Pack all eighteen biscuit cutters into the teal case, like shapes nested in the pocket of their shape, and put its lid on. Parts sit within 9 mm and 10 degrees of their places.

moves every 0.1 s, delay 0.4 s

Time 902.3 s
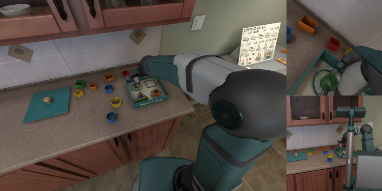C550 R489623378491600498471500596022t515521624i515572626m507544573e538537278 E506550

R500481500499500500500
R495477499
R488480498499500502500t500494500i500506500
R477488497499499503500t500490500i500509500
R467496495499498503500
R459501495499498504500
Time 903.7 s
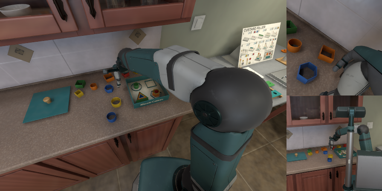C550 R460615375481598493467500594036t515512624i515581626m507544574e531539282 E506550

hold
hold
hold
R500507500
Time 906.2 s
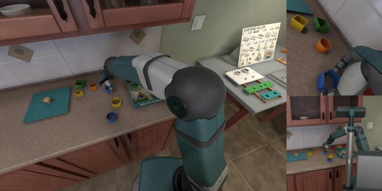C550 R449625373502600501434500576028t515516624i515574625m507544571e522543288 E506550

R499499498507489495500
R500496498
R500493499500499500500
R500488501497505502500
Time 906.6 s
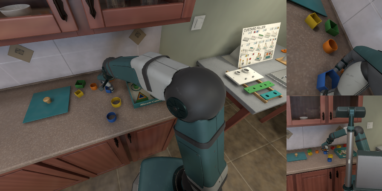C550 R449625373509599511422500563028t515516624i515574625m507544571e522543288 E506550

R501483501495509504500
R501480501494510505500
R501481501494510505500
R503483502495510504500
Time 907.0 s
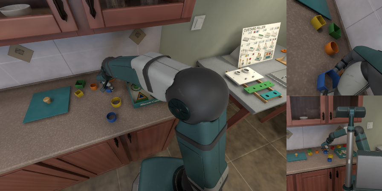C550 R448623372512598517417500556028t515516624i515574625m507544571e523542287 E506550

R508486501495509504500
R520491498497508503500
R532496496499507501500
R543498495500507500500
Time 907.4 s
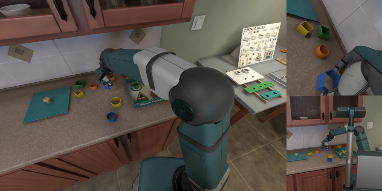C550 R449615372507599508426500567028t515516624i515574625m507544571e524541286 E506550

R550500494500508500500
R554500493500508500500
R555500494500509499500
R555501494499509499500
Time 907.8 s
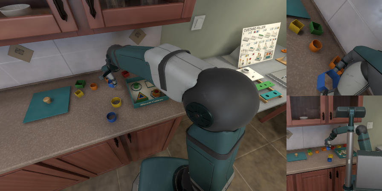C550 R458612371504600504434500575028t515516624i515574625m507544571e528539282 E506550

R555501494499510499500
R556500494500511499500
R556500495500511499500
R553501495500511499500
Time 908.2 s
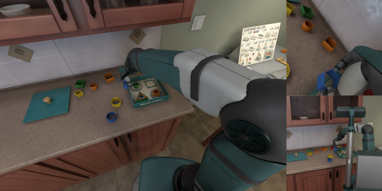C550 R480612368504600503445499583028t515516624i515574625m507544571e538535272 E506550

R550500495500511499500
R541500497500509499500
R530500498499506499500
R517500500499503499500
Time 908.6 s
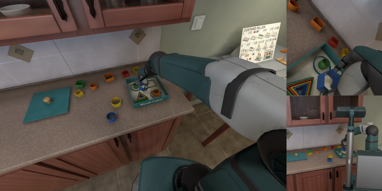C550 R502612365504600502458500591028t515516624i515574625m507544571e545534261 E506550

R508500501
hold
hold
R501500500500500500500
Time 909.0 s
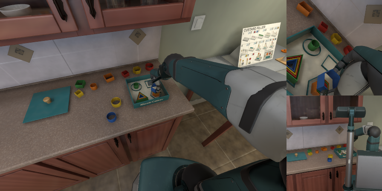C550 R517613363505600501469500595028t515516624i515574625m507544571e547534254 E506550

hold
R500503500
R499509501501499499500
R499513501
R499513500
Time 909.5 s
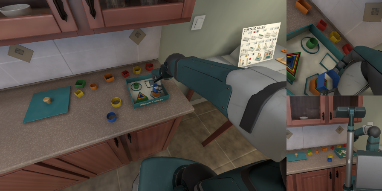C550 R518613363505600501470500595028t515516624i515574625m507544571e547534254 E506550

R500512500500499500500
R500512500500499499500
R500513500
R500512499
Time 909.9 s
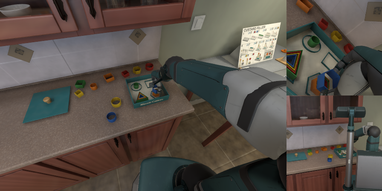C550 R518616363506600502468500595028t515516624i515574625m507544571e547534255 E506550

R500509500t500501500i501499500
Rt500499500i500499500
Rt500498500i500502500
Rt500497500i499504500
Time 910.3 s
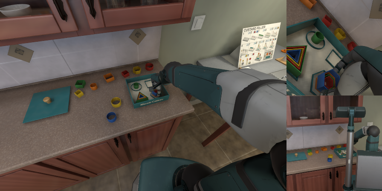C550 R518621363507600502468500595028t515516624i515574625m507544571e546534257 E506550

Ri500503500
Rt500499500i500504500m500500501
Rt500501500m500500502
hold
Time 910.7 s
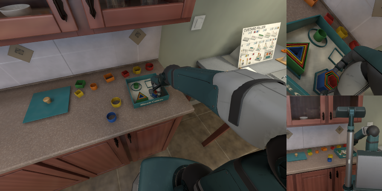C550 R518624363507600502468500595029t515515624i515574625m507544571e546534258 E506550

Rm500500502
hold
hold
R500489500
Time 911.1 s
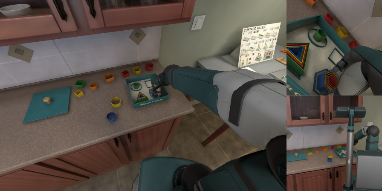C550 R518624363507600502468500595033t515514624i515579625m507544573e546534258 E506550

R499479500500499500500t500501500i500499500
R492476500500498500500
R483481502500496500500
R471489505500494501500
R459497506499492501500
R451501507499491501500
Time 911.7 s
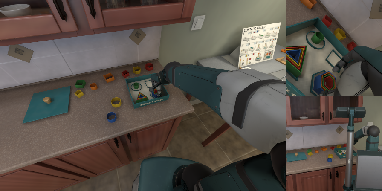C550 R517619363507600502467500594032t515514624i515579625m507544574e547534256 E506550

R446501507500490501500
R444500507500491502500
R444501507499492502500
R444501507499492502500
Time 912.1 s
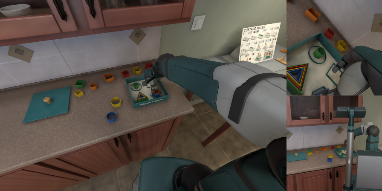C550 R506614365506600502459500591031t515515624i515578625m507544574e546534260 E506550

R443501506500492502500
R444500506500493502500
R444500506500493502500
R444501507500494502500
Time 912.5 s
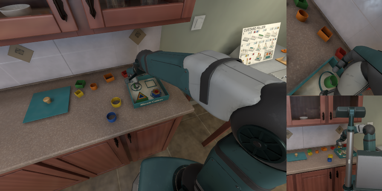C550 R484614369505600502447501585031t515515624i515578625m507544574e540535271 E506550

R444501507499494502500
R445501506499495502500
R446501506500495502500
R451500506500496502500
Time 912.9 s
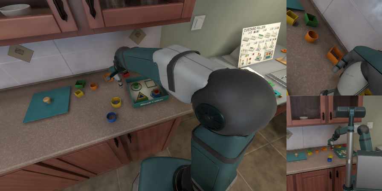C550 R461614372503600501438501579031t515515624i515578625m507544574e530538281 E506550

R457501505500497501500
R470505503500498501500
R483509502500499501500
R493506500
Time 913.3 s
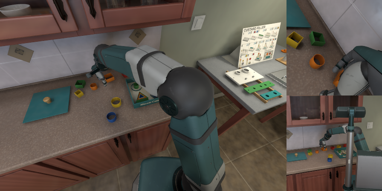C550 R438614375501600500432501574031t515515624i515578625m507544574e518545291 E506550

hold
hold
R500500500
R500502500
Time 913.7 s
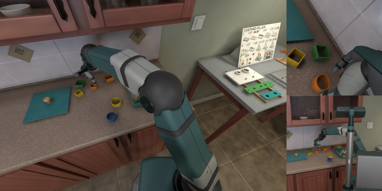C550 R425616377501600500430501571031t515515624i515578625m507544574e509552297 E506550

R500508500
R500515500t500506500i500494500
R500518501t500502500i500498500
R500517500t500502500i501498500m500500499
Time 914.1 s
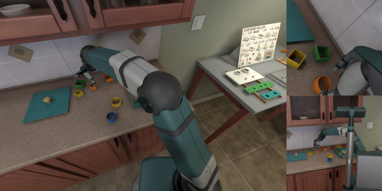C550 R424617377500600500430500571031t515515624i515578625m507544574e509552297 E506550

R501510500t500504500i500495500m499500500
Ri500495500
Rt500505500i500495500
R500500500t500501500i500498500
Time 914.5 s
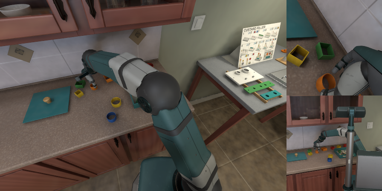C550 R424623377500600500430500571026t515518624i515575625m507544574e508553298 E506550

R500499500t500501500m500500499
R500490500
R500480500t500503499i500497499m500500498
R502472500
